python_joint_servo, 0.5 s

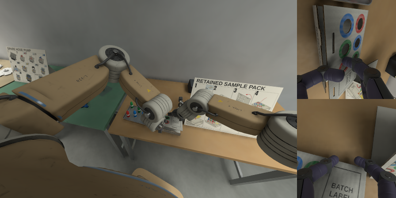R joints 83 -11 -104 61 -56 -24 -134, 505 44 52, 47 18 -87, 37 -93 1, 27, tips 0 -22 146, 0 21 146. L joints 95 4 -116 114 -74 -41 34, 418 105 73, 57 -4 -82, 80 25 55, 0, tips 0 0 146, 0 -11 109. Torso joints 505. Base. Camera 95 37 576, 63 31 -71, 44 -90 0
right.servo_j([1.456, -0.193, -1.810, 1.062, -0.972, -0.419, -2.336])
right.gripper.move(0.027)
right.move_thumb(0.000, -0.022, 0.146)
right.move_index(0.000, 0.021, 0.146)
left.servo_j([1.655, 0.077, -2.031, 1.981, -1.292, -0.717, 0.599])
left.gripper.move(0.000)
left.move_thumb(0.000, 0.000, 0.146)
left.move_index(0.000, -0.011, 0.109)
torso.move(0.505)
base.move(0.000, 0.000, 0.000)

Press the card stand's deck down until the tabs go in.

right.servo_j([1.445, -0.186, -1.817, 1.080, -0.962, -0.436, -2.329])
right.gripper.move(0.028)
right.move_index(0.000, 0.022, 0.146)
left.servo_j([1.659, 0.035, -2.102, 1.979, -1.244, -0.732, 0.638])
